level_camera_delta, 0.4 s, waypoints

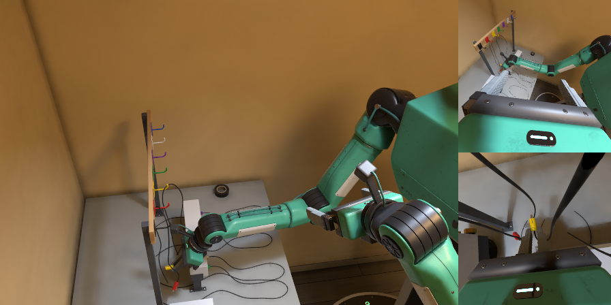R -171 1191 846, -57 82 -7, -15 -2 99, 12. L 211 615 578, -26 56 78, 93 -6 36, 110. Camera 1329, 0 64 76, 100 0 0

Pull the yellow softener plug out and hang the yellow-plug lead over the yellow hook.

R499506500500500500488 L500500500
